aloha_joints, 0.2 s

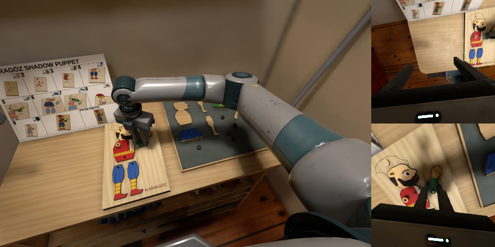R joints 74 11 -84 94 74 -93 116, 565 39 28, 0 0 -100, -57 -82 0, 26. L joints 104 64 -83 107 -78 107 -135, 529 410 296, 0 0 -100, 0 -100 0, 128. Torso joints 629. Base. Head -16 49. Camera 130 -19 602, 63 -18 -75, -28 -96 0
[1.818, 1.124, -1.444, 1.873, -1.360, 1.870, -2.354, 1.00, 1.286, 0.196, -1.473, 1.641, 1.292, -1.627, 2.029, 0.21, 0.629, 0.000, 0.000, 0.000, -0.279, 0.849]

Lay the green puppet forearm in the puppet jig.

[1.818, 1.124, -1.444, 1.873, -1.360, 1.870, -2.354, 1.00, 1.285, 0.195, -1.474, 1.641, 1.291, -1.626, 2.029, 0.32, 0.629, 0.000, 0.000, 0.000, -0.279, 0.849]
